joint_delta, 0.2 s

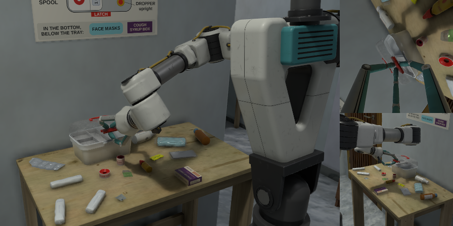R joints 89 -3 -104 108 -159 106 171, 556 158 123, 88 -1 -47, -22 87 -44, 11, tips 0 -11 199, 14 8 199, -8 3 198. Torso joints 250. Base. Camera -397 578 558, 78 -53 -35, -55 -83 3

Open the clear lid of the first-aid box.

R538523547506536486459520t500490501i504502500m488508502 B500500500
